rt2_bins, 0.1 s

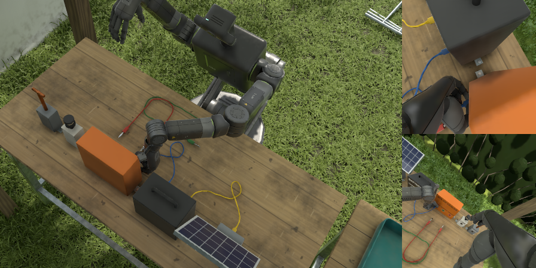R 465 -192 453, 0 0 -100, 100 0 0, 96, tips 15 -12 123, 21 106 124, 4 106 125, -13 107 122, -28 104 102. L 721 -9 48, 29 -67 -68, -1 -72 70, 2, tips 17 -34 106, 18 -57 108, 7 -45 63, -10 -43 56, -22 -42 51. Base. Camera 1233 537 1527, -45 -24 -86, -56 83 6

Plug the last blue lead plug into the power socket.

0 128 128 128 128 128 128 0 128 128 128 128 128 128 128 128 128 128 128 128 128 128 128 128 128 128 128 128 128 255 129 126 126 129 129 126 128 128 128 128 128 128 128 128 128 128 128 128
